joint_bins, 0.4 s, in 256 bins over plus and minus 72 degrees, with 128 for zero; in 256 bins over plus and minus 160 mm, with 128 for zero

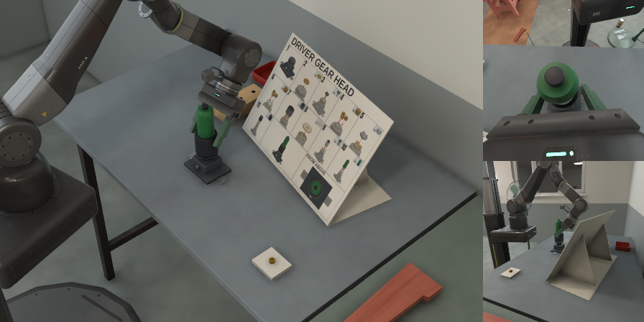R joints 20 56 74 -8 88 -10, 445 -245 892, -62 8 -78, 12 99 0, 72. Torso joints 470. Base. Camera -607 -1080 2022, 61 42 -67, 57 -82 0

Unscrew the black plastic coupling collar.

146 127 122 163 131 174 166 128 128 128 128
